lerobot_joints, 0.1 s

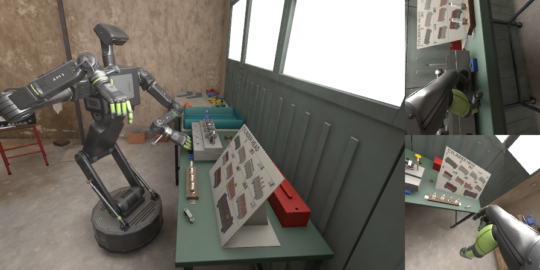R joints 72 76 -41 125 78 -93 43, 412 -324 1136, -1 0 -100, 100 1 -1, 53, tips 15 0 124, 15 93 125, 6 44 74, -10 40 66, -21 39 59. L joints 48 14 -84 98 -9 -103 41, 483 80 843, 26 67 -69, -95 30 -6, 16, tips 15 -25 124, 15 -68 125, 6 -44 74, -10 -40 66, -22 -39 60. Torso joints 446. Base. Camera 1010 -859 1403, -38 83 -40, 90 43 3
{"right_j1.pos": 72.0, "right_j2.pos": 75.8, "right_j3.pos": -41.1, "right_j4.pos": 124.7, "right_j5.pos": 77.8, "right_j6.pos": -92.6, "right_j7.pos": 42.8, "right_grip.pos": 55, "right_thumb_x.pos": 14.8, "right_thumb_y.pos": 0.5, "right_thumb_z.pos": 124.4, "right_index_x.pos": 14.9, "right_index_y.pos": 92.7, "right_index_z.pos": 125.4, "right_middle_x.pos": 6.5, "right_middle_y.pos": 43.8, "right_middle_z.pos": 73.8, "right_ring_x.pos": -9.6, "right_ring_y.pos": 40.3, "right_ring_z.pos": 65.9, "right_little_x.pos": -20.9, "right_little_y.pos": 39.1, "right_little_z.pos": 59.1, "left_j1.pos": 47.9, "left_j2.pos": 14.4, "left_j3.pos": -84.0, "left_j4.pos": 97.7, "left_j5.pos": -8.9, "left_j6.pos": -103.1, "left_j7.pos": 41.3, "left_grip.pos": 16, "left_thumb_x.pos": 15.4, "left_thumb_y.pos": -25.3, "left_thumb_z.pos": 124.1, "left_index_x.pos": 15.0, "left_index_y.pos": -68.4, "left_index_z.pos": 125.3, "left_middle_x.pos": 6.2, "left_middle_y.pos": -43.7, "left_middle_z.pos": 73.8, "left_ring_x.pos": -9.9, "left_ring_y.pos": -40.2, "left_ring_z.pos": 66.4, "left_little_x.pos": -21.5, "left_little_y.pos": -38.7, "left_little_z.pos": 60.0, "t1.pos": 446.3, "forward.pos": 0.0, "left.pos": 0.0, "turn_left.pos": 0.0}

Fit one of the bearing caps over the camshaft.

{"right_j1.pos": 72.0, "right_j2.pos": 75.8, "right_j3.pos": -41.1, "right_j4.pos": 124.7, "right_j5.pos": 77.8, "right_j6.pos": -92.6, "right_j7.pos": 42.8, "right_grip.pos": 55, "right_thumb_x.pos": 14.9, "right_thumb_y.pos": 0.6, "right_thumb_z.pos": 124.4, "right_index_x.pos": 15.0, "right_index_y.pos": 92.4, "right_index_z.pos": 125.4, "right_middle_x.pos": 6.5, "right_middle_y.pos": 43.9, "right_middle_z.pos": 73.7, "right_ring_x.pos": -9.6, "right_ring_y.pos": 40.5, "right_ring_z.pos": 65.9, "right_little_x.pos": -21.6, "right_little_y.pos": 39.1, "right_little_z.pos": 58.8, "left_j1.pos": 47.5, "left_j2.pos": 14.6, "left_j3.pos": -84.2, "left_j4.pos": 97.2, "left_j5.pos": -9.2, "left_j6.pos": -102.4, "left_j7.pos": 41.7, "left_grip.pos": 16, "left_thumb_x.pos": 15.2, "left_thumb_y.pos": -25.5, "left_thumb_z.pos": 124.1, "left_index_x.pos": 15.6, "left_index_y.pos": -68.3, "left_index_z.pos": 125.4, "left_middle_x.pos": 6.1, "left_middle_y.pos": -43.7, "left_middle_z.pos": 73.8, "left_ring_x.pos": -9.9, "left_ring_y.pos": -40.5, "left_ring_z.pos": 66.0, "left_little_x.pos": -21.3, "left_little_y.pos": -38.8, "left_little_z.pos": 60.1, "t1.pos": 446.3, "forward.pos": 0.0, "left.pos": 0.0, "turn_left.pos": 0.0}
